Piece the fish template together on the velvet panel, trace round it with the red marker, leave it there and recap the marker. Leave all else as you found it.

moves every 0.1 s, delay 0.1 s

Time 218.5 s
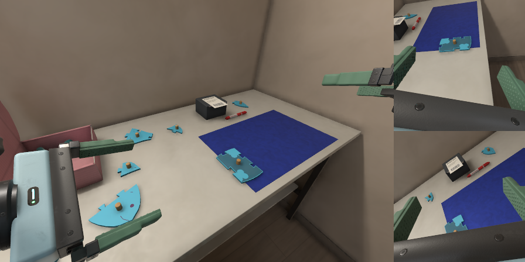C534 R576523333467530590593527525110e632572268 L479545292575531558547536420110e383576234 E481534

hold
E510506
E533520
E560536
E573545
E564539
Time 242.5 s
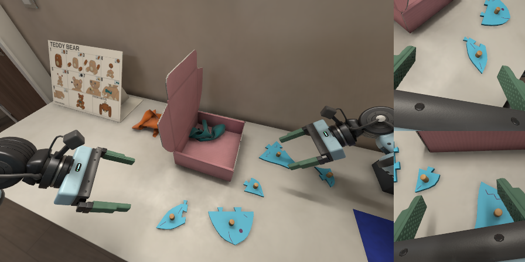C545 R574602329426567505508501600096e628575251 L459589297575564514517501402110e364575238 E500546

R538513530500494498500
R532513531500494498500
R513508525
R496503516500499499500
R492501508
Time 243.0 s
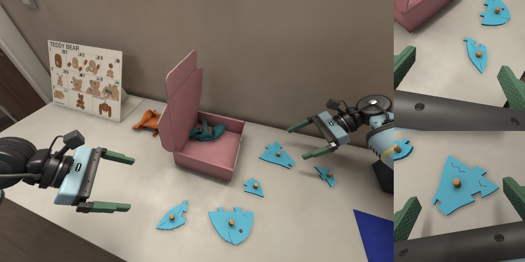C545 R585606342426568499500502600110e620572266 L459589297575564514517500402110e364575238 E500546

hold
hold
hold
R493506497500500499469
R487512494500500499460
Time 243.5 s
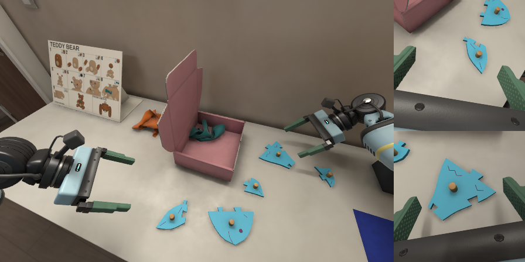C545 R583608342427569499500502600103e619573266 L459589297575564514517500402110e364575238 E500546

R483517492500500500460
R482519492500500500460
R485520494500500500460
R489517497500500500467
R494513499
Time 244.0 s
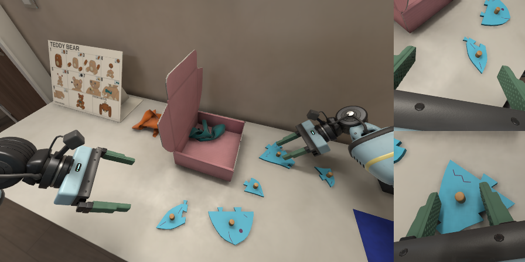C545 R576617339427569499500502600038e618579263 L459589297575564514517500402110e364575238 E500546

R496509500
hold
hold
hold
R500500500500500500466
hold
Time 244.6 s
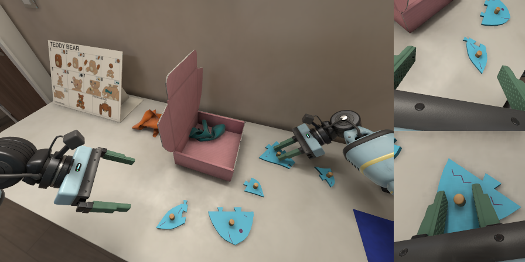C545 R575619339427569499500502600034e618580263 L459589297575564514517500402110e364575238 E500546

hold
hold
hold
hold
R500498500
R500494500
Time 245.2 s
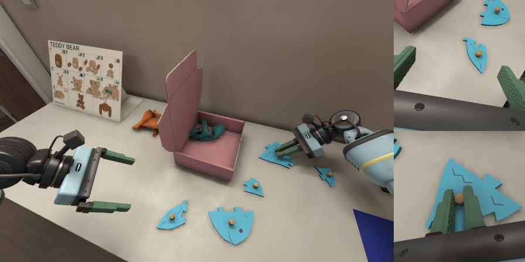C545 R574619339427569499500502600013e618579263 L459589297575564514517500402110e364575238 E500546

R501488500
R503482500
R507478500
R512476500
R513477500
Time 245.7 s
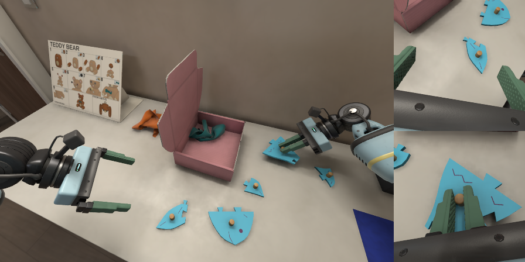C545 R577609339427569499500501600013e620576263 L459589297575564514517500402110e364575238 E500546

R511482500
R508489500
hold
hold
hold
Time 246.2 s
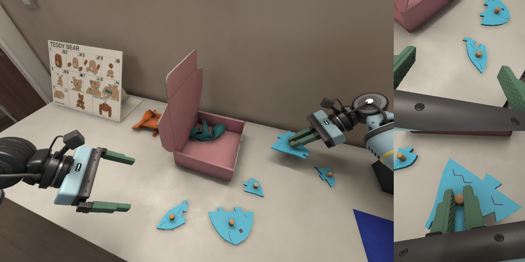C545 R581604339427569499500502600013e621573263 L459589297575564514517500402110e364575238 E500546

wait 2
B499502497
B498506493
B498510487
B497514482
B496518477
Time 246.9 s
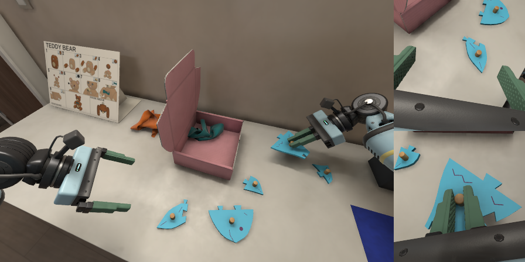C545 R581604339427569499500502600013e621573263 L459589297575564514517500402110e364575238 E500546

B495522472
B495525468
B494528464
B493531461
B493533458
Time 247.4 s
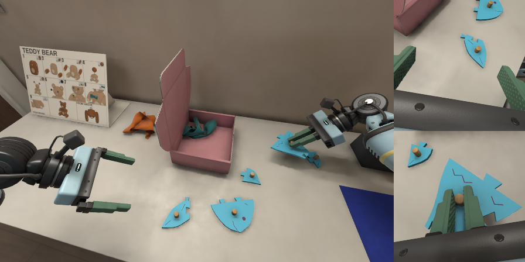C545 R581604339427569499500502600013e621573263 L459589297575564514517500402110e364575238 E500546

B493535455
B493537453
B492538451
B492539450
B492539450
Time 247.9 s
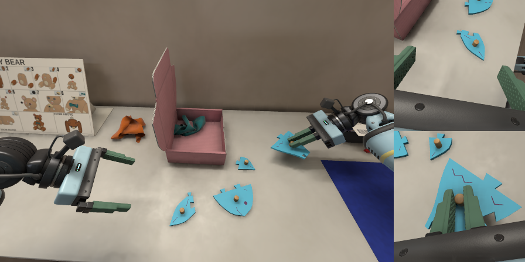C545 R581604339427569499500501600013e621573263 L459589297575564514517500402110e364575239 E500546

B492539450
B492538451
B493537453
B493536454
B493534457
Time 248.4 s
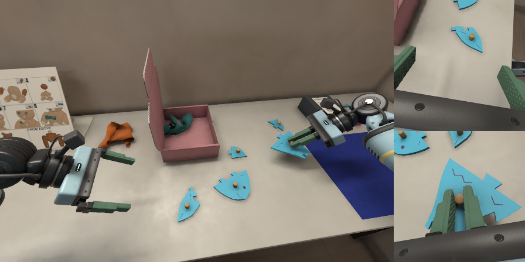C545 R581604339427569499500502600013e622573265 L459589297575564514517500402110e365575237 E500546

B493532460
B494529463
B495526467
B495522472
B496518476
